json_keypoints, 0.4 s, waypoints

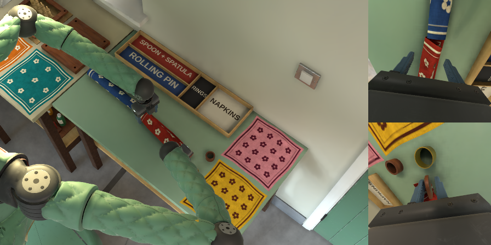R 536 -500 28, 31 -13 -94, -87 37 -34, 26. L 651 -270 62, 1 -1 -100, 91 -41 1, 76. Base. Camera -160 -813 1809, 43 19 -88, 42 -91 0
{"right": {"points": [498.1, -483.9, 140.5, 555.3, -508.0, 35.3, 515.7, -491.1, 19.8]}, "left": {"points": [649.9, -269.1, 181.9, 694.2, -289.7, 62.3, 606.8, -250.1, 61.6]}, "base": [0.0, 0.0, 0.000]}

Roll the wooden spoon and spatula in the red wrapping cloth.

{"right": {"points": [499.1, -483.9, 136.5, 556.4, -508.0, 31.4, 516.7, -491.2, 15.9]}, "left": {"points": [650.5, -265.4, 181.2, 694.4, -286.3, 61.4, 607.5, -245.7, 60.9]}, "base": [0.0, 0.0, 0.001]}
